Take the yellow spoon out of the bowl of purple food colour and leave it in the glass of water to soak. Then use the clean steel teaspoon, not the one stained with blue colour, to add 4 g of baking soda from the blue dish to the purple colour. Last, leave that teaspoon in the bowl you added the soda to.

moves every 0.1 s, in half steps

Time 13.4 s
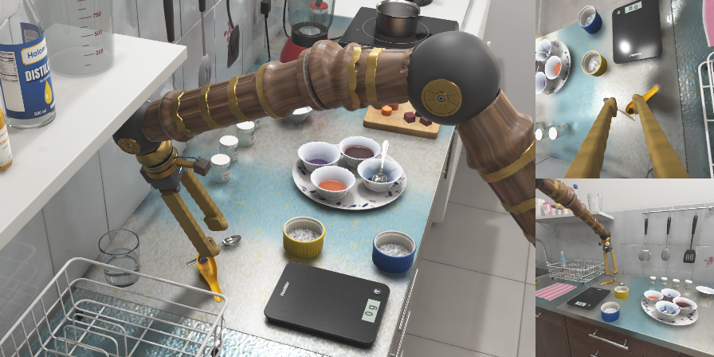C535 R476753553536591518474528408040

R504506479493536510500
R501506479493536510500
R501504479492536512500
R501504479492536512500
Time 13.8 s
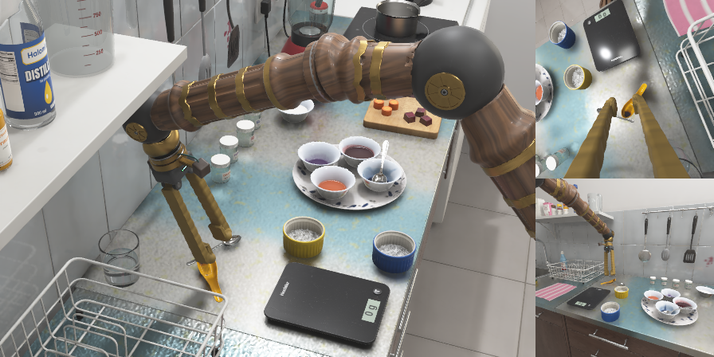C535 R477754548532595504448521417040

R502504480493536510500
R502506480493538510500
R501506479493536510500
R499506480492536512500
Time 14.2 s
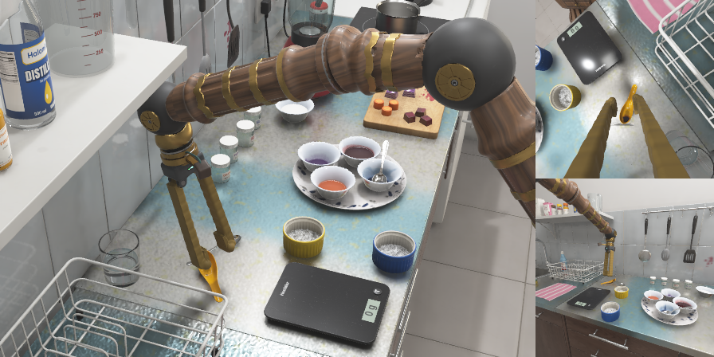C535 R477755544524597492426513434040

R502506480492536512500
R501504482493536510500
R499502480493534510500
R500504483493532510500
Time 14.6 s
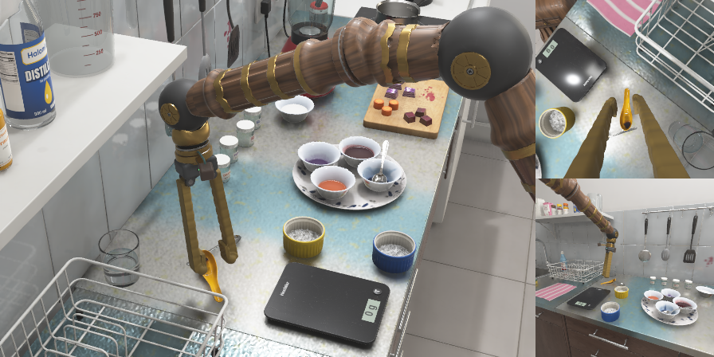C535 R477756540513597482410504456040

R501502487496524507500
R503502491497518506500
R500500494
hold
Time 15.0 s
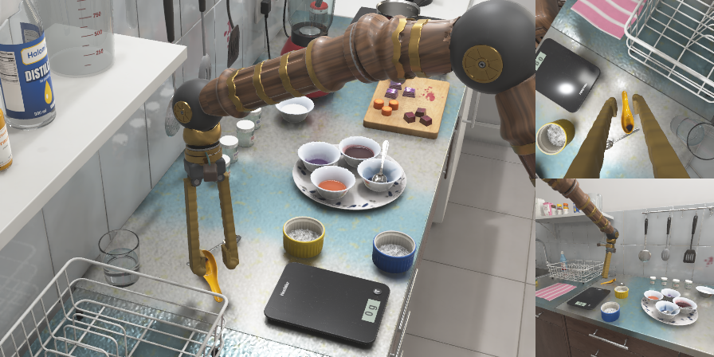C535 R477757538508597479406500466040

hold
hold
R503512497500502500500
R504528493
